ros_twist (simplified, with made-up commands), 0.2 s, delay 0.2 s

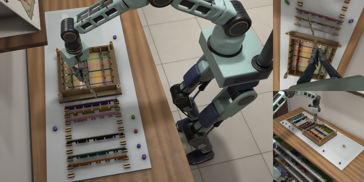R 659 -40 138, 1 0 -100, 90 44 1, 3. Base. Camera 602 793 1231, -12 -54 -83, -97 22 0

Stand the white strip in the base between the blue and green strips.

twist: {linear: {x: 0.011, y: -0.168, z: -0.039}, angular: {x: -0.03, y: -0.02, z: -0.82}}
gripper: {position: 0.000}
cmd_vel: {linear: {x: 0.000, y: 0.000}, angular: {z: 0.00}}
